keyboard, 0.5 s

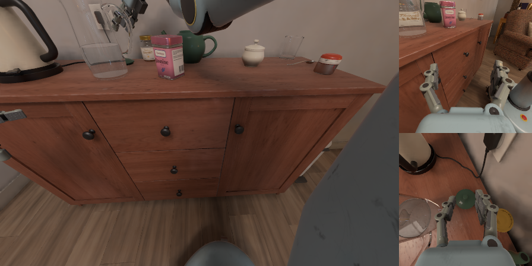R -308 28 663, -69 69 21, 29 0 96, 44. L -367 166 206, 83 13 54, 54 0 -84, 104. Camera 960, 0 66 76, 100 0 0

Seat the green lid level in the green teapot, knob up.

R> a27 f69 w6
